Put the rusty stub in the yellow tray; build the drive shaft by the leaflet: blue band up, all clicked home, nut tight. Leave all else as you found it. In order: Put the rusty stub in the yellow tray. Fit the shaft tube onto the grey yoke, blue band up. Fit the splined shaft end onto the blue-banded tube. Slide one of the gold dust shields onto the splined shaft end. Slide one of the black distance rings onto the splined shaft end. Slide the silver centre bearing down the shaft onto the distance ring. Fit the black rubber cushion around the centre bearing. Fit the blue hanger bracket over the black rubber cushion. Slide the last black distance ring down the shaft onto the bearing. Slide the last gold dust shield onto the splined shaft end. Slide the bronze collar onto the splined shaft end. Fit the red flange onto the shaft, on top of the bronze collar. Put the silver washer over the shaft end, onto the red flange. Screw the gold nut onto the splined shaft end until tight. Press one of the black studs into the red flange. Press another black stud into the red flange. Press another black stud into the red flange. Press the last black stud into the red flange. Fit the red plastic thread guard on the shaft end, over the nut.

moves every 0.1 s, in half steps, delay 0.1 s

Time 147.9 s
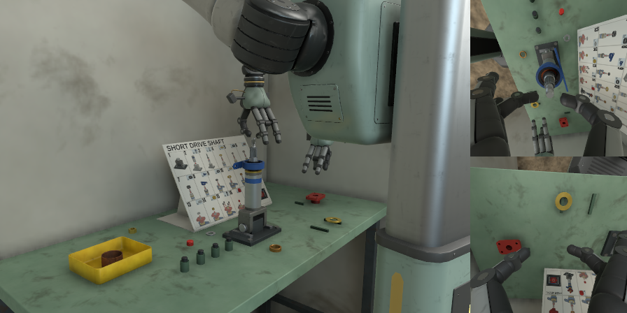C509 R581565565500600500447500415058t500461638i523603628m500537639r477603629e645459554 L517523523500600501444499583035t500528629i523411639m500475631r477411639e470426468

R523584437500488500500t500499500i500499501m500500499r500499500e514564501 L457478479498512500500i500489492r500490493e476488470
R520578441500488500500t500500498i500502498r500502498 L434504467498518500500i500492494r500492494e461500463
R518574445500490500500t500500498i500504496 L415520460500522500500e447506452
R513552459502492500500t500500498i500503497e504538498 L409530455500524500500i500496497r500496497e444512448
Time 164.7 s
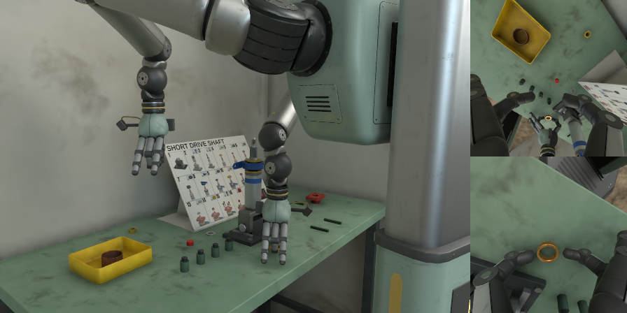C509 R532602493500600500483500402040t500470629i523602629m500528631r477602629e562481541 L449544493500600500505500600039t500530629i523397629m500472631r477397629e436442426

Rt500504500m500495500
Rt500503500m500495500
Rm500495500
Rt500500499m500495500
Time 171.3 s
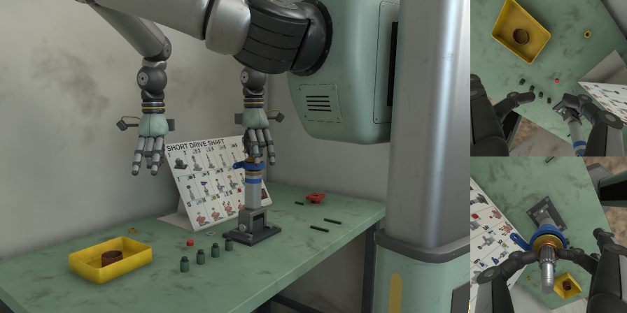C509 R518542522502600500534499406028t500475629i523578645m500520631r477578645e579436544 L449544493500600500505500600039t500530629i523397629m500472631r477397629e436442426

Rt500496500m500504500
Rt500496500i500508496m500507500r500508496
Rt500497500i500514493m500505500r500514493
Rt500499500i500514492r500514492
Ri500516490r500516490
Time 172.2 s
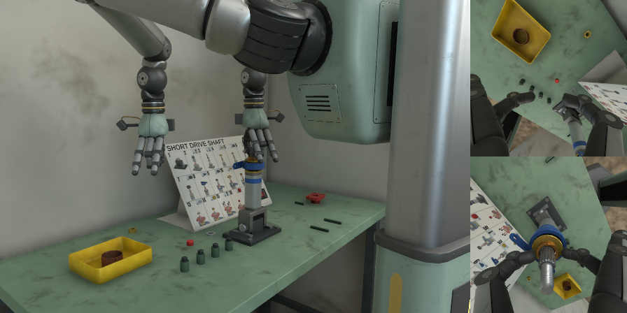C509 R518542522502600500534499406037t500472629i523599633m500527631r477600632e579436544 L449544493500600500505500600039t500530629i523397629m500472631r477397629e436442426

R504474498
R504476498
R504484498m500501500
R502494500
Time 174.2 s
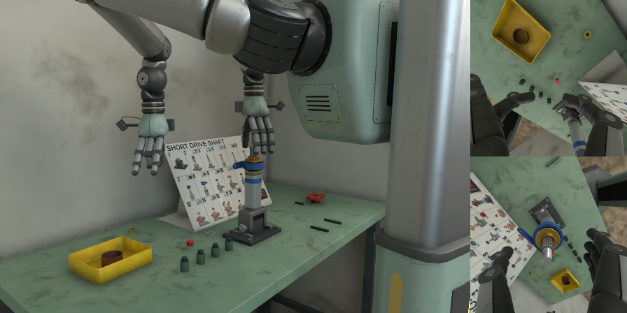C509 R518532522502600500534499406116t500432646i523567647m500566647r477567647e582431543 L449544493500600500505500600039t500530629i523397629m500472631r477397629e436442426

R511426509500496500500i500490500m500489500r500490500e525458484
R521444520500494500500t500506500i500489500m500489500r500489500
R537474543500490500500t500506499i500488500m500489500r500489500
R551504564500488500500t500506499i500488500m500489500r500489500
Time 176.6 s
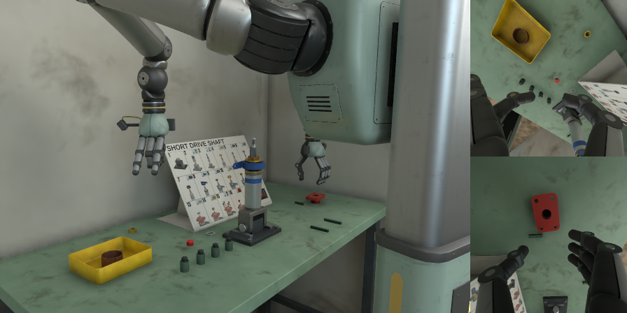C509 R580577603500600499579499439065t500457645i523540646m500540647r477540647e628467559 L449544494500600500505500600039t500530629i523397629m500472631r477397629e436442426

R531530538
R518516521502496500500
R508506507
R502500500
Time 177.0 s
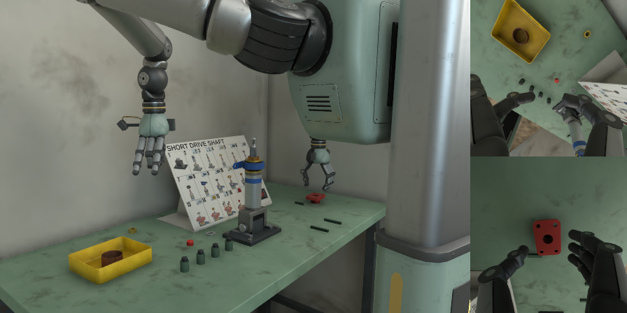C509 R586584610500600500583499444065t500457645i523540646m500540647r477540647e626473560 L449544494500600500505500600039t500530629i523397629m500472631r477397629e436442426

hold
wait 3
R498498496
hold
hold
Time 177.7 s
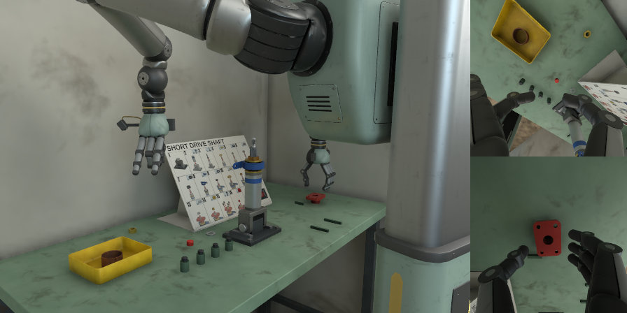C509 R586584610500600500582500443065t500457645i523540646m500540647r477540647e626473560 L449544494500600500505500600039t500530629i523397629m500472631r477397629e436442426

hold
R500510496
R500524494
R500538494
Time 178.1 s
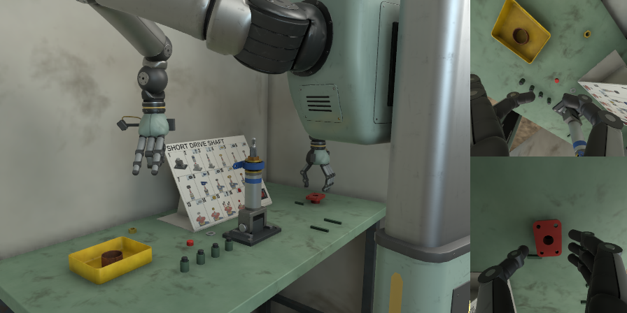C509 R586586610500600500582500443065t500457645i523540646m500540647r477540647e626473560 L449544493500600500505500600039t500530629i523397629m500472631r477397629e436442426

R498542496
R498534496
R500522496
R500508498
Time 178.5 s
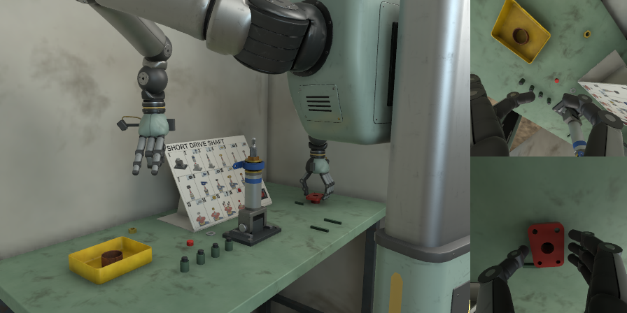C509 R585594610500600500582500443065t500457645i523540646m500540647r477540647e623479560 L449544494500600500505500600039t500530629i523397629m500472631r477397629e436442426

hold
hold
Rt500503500i500496500m500497500r500497500
Rt500505500i500495500m500495500r500495500
Ri500495500
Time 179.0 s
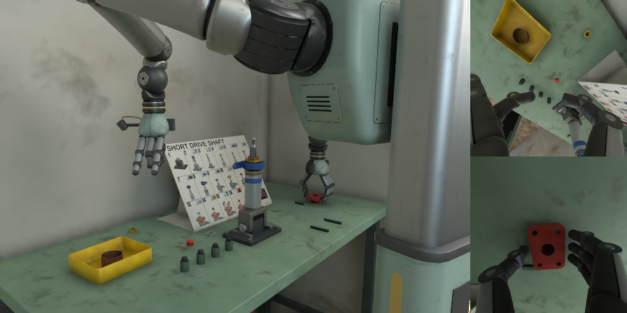C509 R585595610500600500582500443063t500458645i523539646m500539647r477539647e623480560 L449544494500600500505500600039t500530629i523397629m500472631r477397629e436442426

Rt500505500i500495500m500495500r500495500
R502498498t500505500i500495500m500495500r500495500
Rt500505500i500495500m500495500r500495500
Rt500499500i500499500m500495500r500495500
Rt500506499i500497500m500497499r500497499
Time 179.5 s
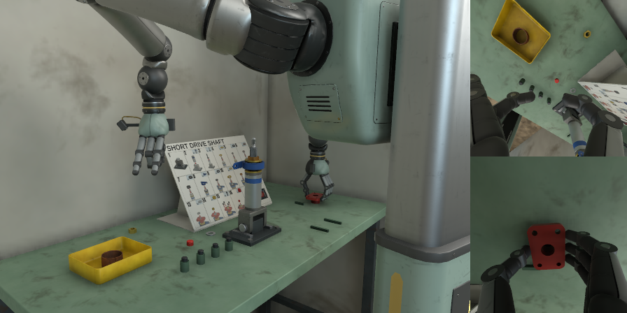C509 R585595610500600500582500443053t500462645i523533647m500533647r477533647e623480560 L449544493500600500505500600039t500530629i523397629m500472631r477397629e436442426

Rt500520495i500491498m500491498r500491498
Rt500533489i500484496m500485496r500485496
R500498498t500536488i500482496m500483496r500482496
Rt500535487i500481495m500481495r500481495
Rt500535488
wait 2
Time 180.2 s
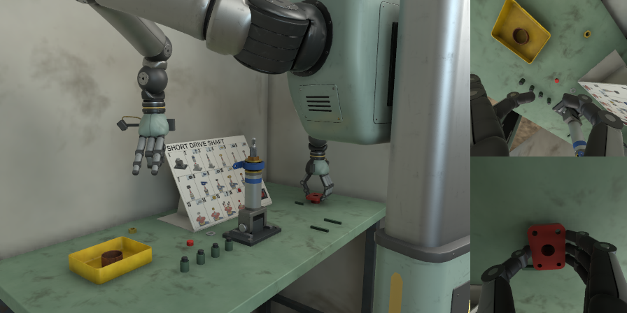C509 R585595610500600500582500443049t500465644i523532646m500532646r477532646e623480560 L449544494500600500505500600039t500530629i523397629m500472631r477397629e436442426

R500486496
R498470494500498502500
R487446483
R474428466500498500500
R460418447
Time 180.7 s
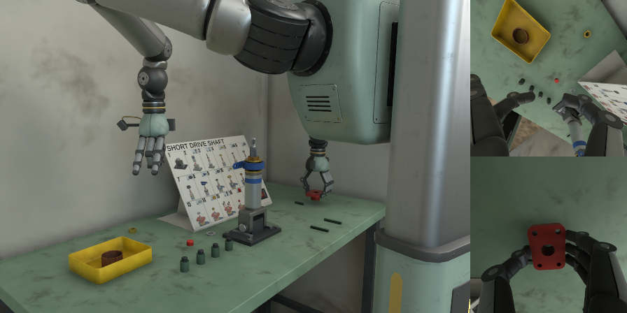C509 R584590608500600500583500444049t500465644i523532646m500532646r477532646e626476560 L449544494500600500505500600039t500530629i523397629m500472631r477397629e436442426

R453420436500496500500
R449424432
R447424430500496500500
R447426430
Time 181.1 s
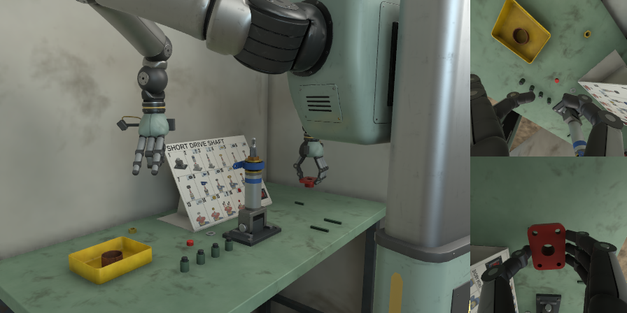C509 R575573596500600500584500446049t500465644i523532646m500532646r477532646e630467559 L449544493500600500505500600039t500530629i523397629m500472631r477397629e436442426

R447428430498496500500
R445426428498496500500e472464500
R445426428500496500500e466444496
R445428428500496500500e464440493
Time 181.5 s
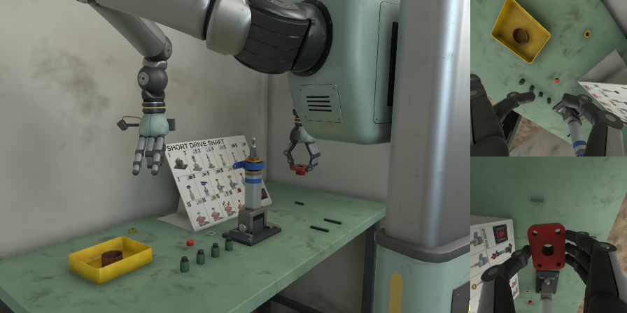C509 R563558581500600500586500448049t500465644i523532646m500532646r477532646e628459559 L449544494500600500505500600039t500530629i523397629m500472631r477397629e436442426

R447428428e457440491
R445426428498496500500e455442489
R447428430e453442485
R449428430500496500500e451438478
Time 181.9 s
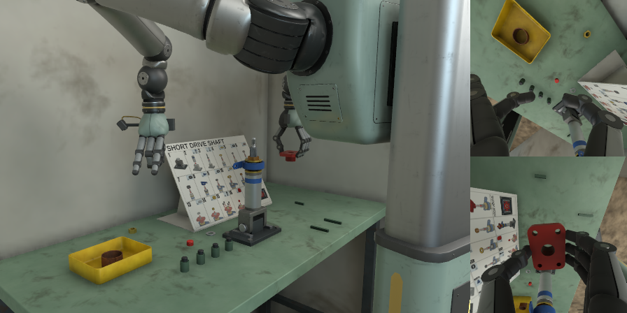C509 R551543566500600500587500451049t500465644i523532646m500532646r477532646e620446557 L449544494500600500505500600039t500530629i523397629m500472631r477397629e436442426

R449428430500496500500e454442477
R447426428498496502500e450438470
R447426428498496502500e450440466
R447428426500496500500e448452468
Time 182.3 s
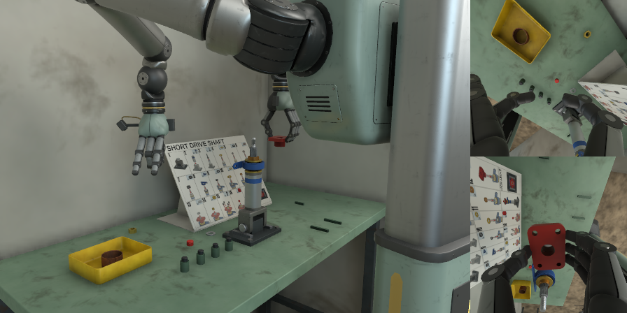C509 R539528551500600500588500453049t500465644i523532646m500532646r477532646e610433551 L449544493500600500505500600039t500530629i523397629m500472631r477397629e436442426

R447430424500496500500e447450460
R447438426e447446454
R445446426498498500500e445458456
R449472430498496500500e444482470
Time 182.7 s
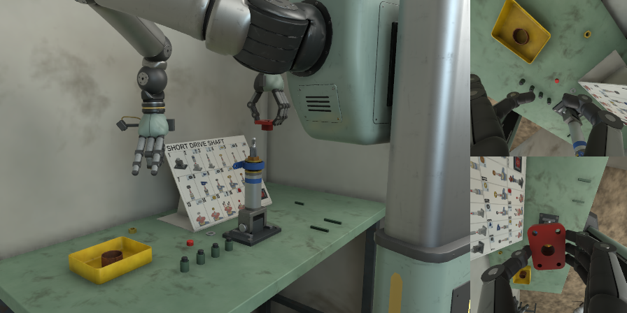C509 R527514535500600501589500455049t500465644i523532646m500532646r477532646e599421543 L449544493500600500505500600039t500530629i523397629m500472631r477397629e436442426

R456498441e445500482
R475516464500498502500e462510493
R491522483
R502512496
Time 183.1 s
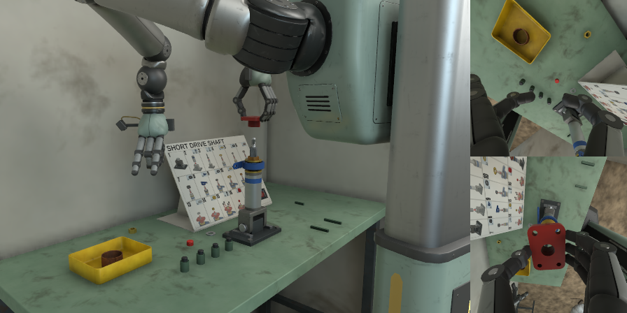C509 R517512523500600500590500457049t500465644i523532646m500532646r477532646e589419538 L449544493500600500505500600039t500530629i523397629m500472631r477397629e436442426

hold
R504496498
hold
hold
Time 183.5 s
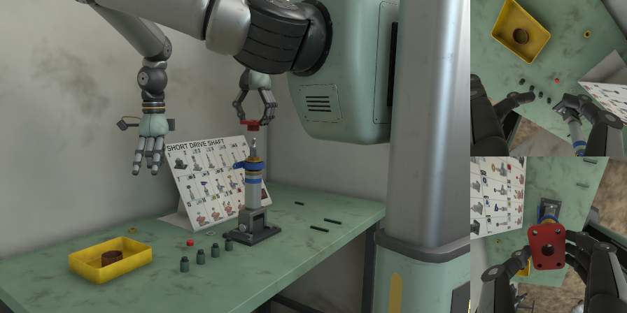C509 R517514522500600500590500457049t500465644i523532646m500532646r477532646e588420538 L449544493500600500505500600039t500530629i523397629m500472631r477397629e436442426

hold
R506496502
hold
R506496500
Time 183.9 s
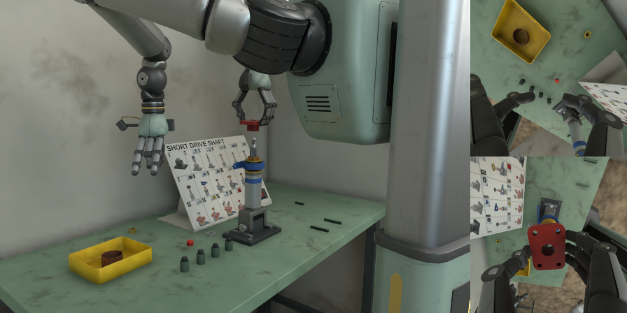C509 R517514523500600500590500457049t500465644i523532646m500532646r477532646e588420538 L449544493500600500505500600039t500530629i523397629m500472631r477397629e436442426

hold
hold
R502508498500500498500
R504520498
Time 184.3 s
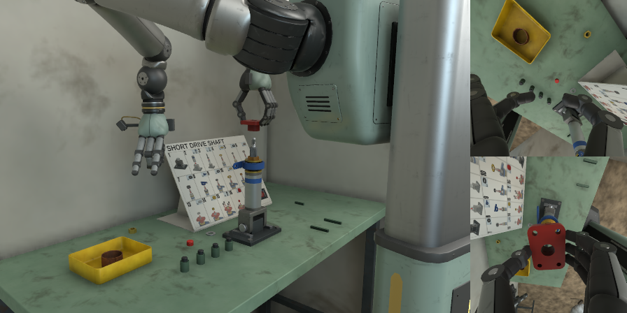C509 R518514523500600500590500457049t500465644i523532646m500532646r477532646e589420539 L449544493500600500505500600039t500530629i523397629m500472631r477397629e436442426

R504532498500500498500
R504538500
R504534500
R504522498
